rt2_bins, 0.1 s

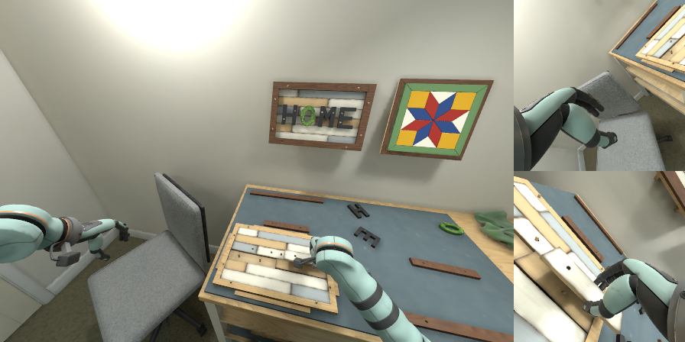R 461 -186 74, 1 -3 -100, 98 -19 2, 30, tips 13 16 104, 18 58 105, 3 58 105. L 412 370 208, 0 1 -100, -98 18 0, 41, tips 13 -12 105, 18 -66 105, 3 -66 106. Base. Head 0 27. Camera 135 1 621, 84 0 -54, 0 -100 0

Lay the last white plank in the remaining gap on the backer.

0 131 150 128 127 128 128 209 128 128 128 128 128 128 128 128 128 128 128 128 128 128 128 123 128 128 128 128 128 128 128 128 128 128 128 128 128 128
